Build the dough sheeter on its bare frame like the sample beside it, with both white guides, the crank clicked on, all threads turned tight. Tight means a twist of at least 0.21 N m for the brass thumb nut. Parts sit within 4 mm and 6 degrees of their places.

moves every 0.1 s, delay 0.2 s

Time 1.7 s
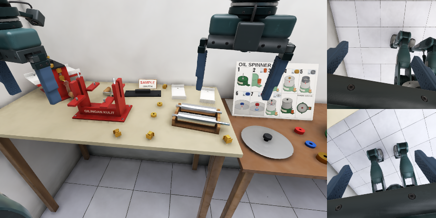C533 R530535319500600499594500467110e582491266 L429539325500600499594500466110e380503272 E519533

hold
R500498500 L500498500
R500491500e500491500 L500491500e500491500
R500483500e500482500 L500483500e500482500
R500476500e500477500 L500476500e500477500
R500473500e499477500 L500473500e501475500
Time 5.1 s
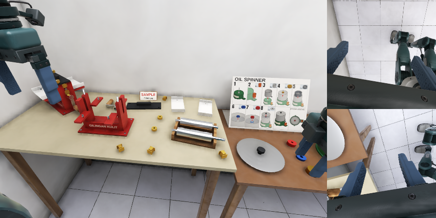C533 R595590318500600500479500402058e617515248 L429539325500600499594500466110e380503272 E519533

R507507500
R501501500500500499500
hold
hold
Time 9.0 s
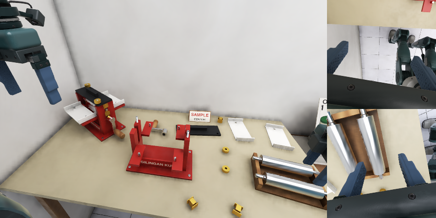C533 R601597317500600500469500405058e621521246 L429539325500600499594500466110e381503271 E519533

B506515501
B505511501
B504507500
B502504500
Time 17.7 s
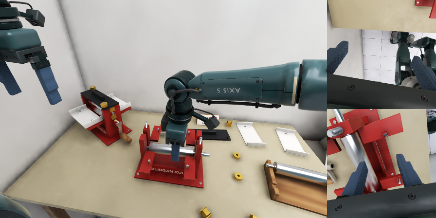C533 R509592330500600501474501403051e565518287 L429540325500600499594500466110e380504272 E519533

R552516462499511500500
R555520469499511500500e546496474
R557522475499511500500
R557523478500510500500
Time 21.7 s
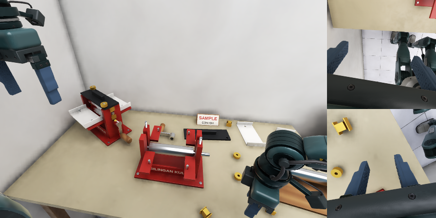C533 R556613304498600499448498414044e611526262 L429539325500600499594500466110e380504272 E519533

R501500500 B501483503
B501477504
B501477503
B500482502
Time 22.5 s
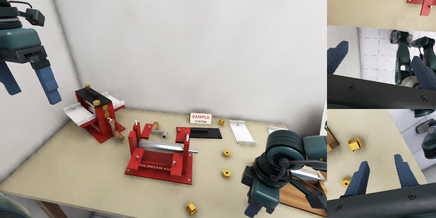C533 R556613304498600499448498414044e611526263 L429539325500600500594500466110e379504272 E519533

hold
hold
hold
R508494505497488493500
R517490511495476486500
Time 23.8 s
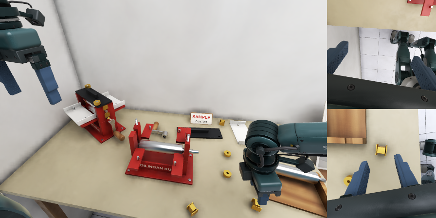C533 R565611311526597497490500401044e603523270 L429539325500600499594500466110e380504272 E519533

R514535499501500500500
R512539498e502518503
R505531499
R500517500
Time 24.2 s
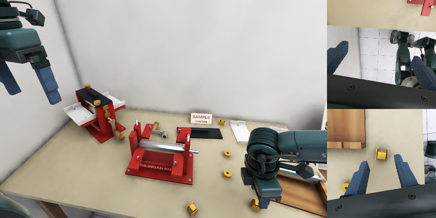C533 R568619311526597498490500401044e604527270 L429539325500600499594500466110e380504272 E519533

hold
hold
hold
hold
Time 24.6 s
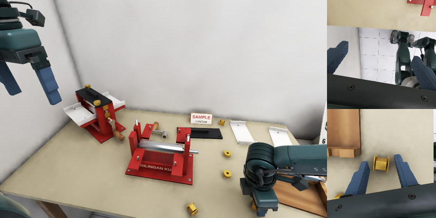C533 R569628311526597498490501401044e603531272 L429540325500600499594500466110e380504272 E519533

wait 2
R499499501
hold
R500500500
hold
R500500500500500500460
R500500500500500500460
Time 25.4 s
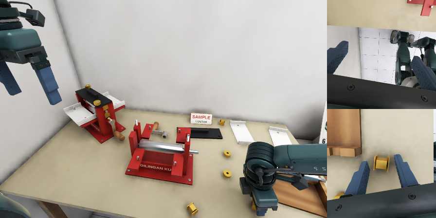C533 R569627311526597498490501401044e603531272 L429540325500600499594500466110e380504272 E519533

R500500500500500500462
hold
hold
hold
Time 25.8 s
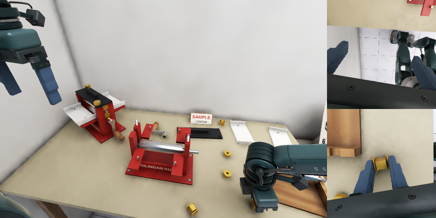C533 R569627311526597498490501401025e603531272 L429540325500600499594500466110e380504272 E519533

R500497500500499500500
R498482502500496500500
R495465505500492500500
R486454515500484500500
R477452525499474500500
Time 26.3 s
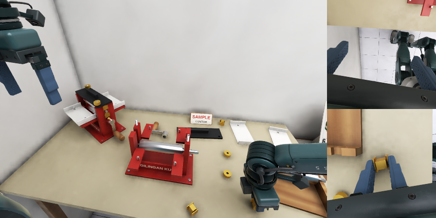C533 R569624311526597499492501400024e604529271 L429540325500600499594500466110e380504272 E519533

R468454532499466499500
R464458533500463499500
R460461533500460500500
R458463533499459500500e476488511
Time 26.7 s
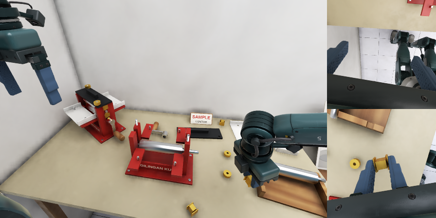C533 R560605320525597507527500404024e599520272 L429540325500600499594500466110e380504272 E519533

R456466532499459500500e474491512
R453468531500460500500e473495513
R449472529500463500500e469499515
R448477527500467500500
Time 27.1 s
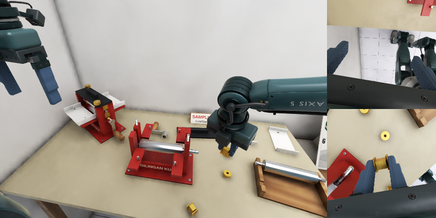C533 R543589334517597518576499435024e589515277 L429539325500600499594500466110e380503272 E519533

R455487520500475500500
R467495512501483500500
R482500505501492500500
hold
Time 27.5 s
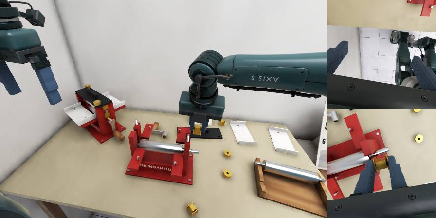C533 R522580345506597524597500476024e576516284 L429540325500600499594500466110e380504272 E519533

R500500501500500500500
hold
hold
R501506500
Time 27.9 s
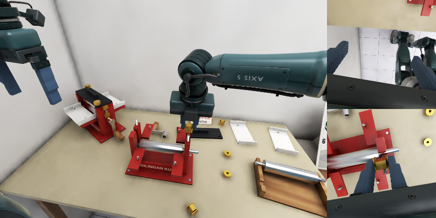C533 R517580347504597525599500483024e572517285 L429539325500600499594500466110e380504272 E519533

R501512501500500501500
R501514502
R501512501
R500512500
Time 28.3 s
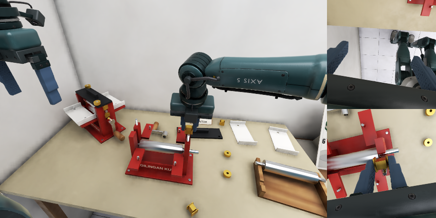C533 R517582347504597525599500483024e573518285 L429539325500600499594500466110e380504272 E519533

R500513499
R500519499
R499526499500500500500
R499528499
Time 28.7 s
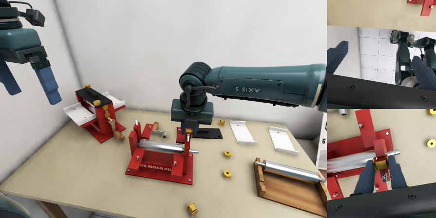C533 R518587347504597525599501483024e573521286 L429539325500600499594500466110e380504272 E519533

R500527499
R500520499
R500512499
R499505499
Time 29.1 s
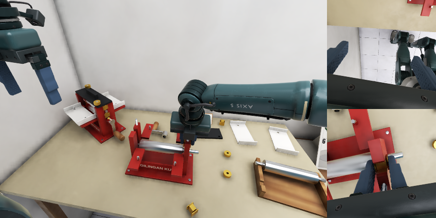C533 R517598347504597525599501483024e573526287 L429539325500600499594500466110e380504272 E519533

hold
hold
hold
R500500499500500500511
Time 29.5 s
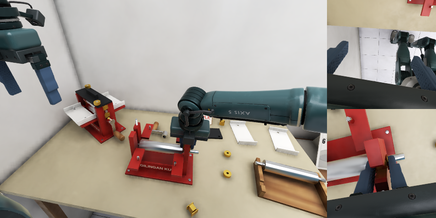C533 R517602347504597525599501483024e572528288 L429539325500600499594500466110e380504272 E519533

hold
hold
hold
R500491500
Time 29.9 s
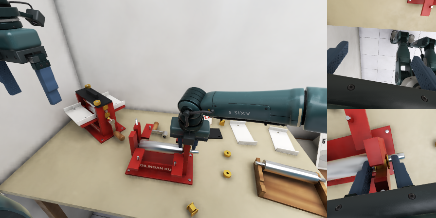C533 R517602347504597525599501483035e573528288 L429539325500600499594500466110e380504272 E519533

R500476500
R501462500500503500500
R504455499500507500500e500474493
R519460497500518500500e506474491
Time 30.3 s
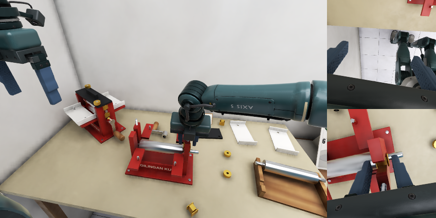C533 R517595347504597525598501483035e573526287 L429539325500600499594500466110e380504272 E519533

R541473492500534500500e517479488
R555489487500545501500e525485486
R557500484500549501500e524490487
R552507482500550500500e520494489
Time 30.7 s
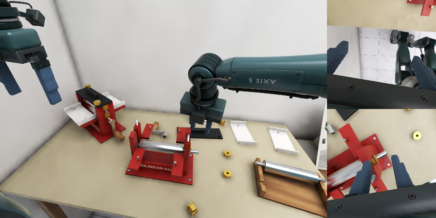C533 R529581345513597522586501449035e576516283 L429539325500600499594500466110e380503272 E519533

R547510480499550500500e518497490
R544511479500550500500
R542512479500550500500
R540513479500550500500
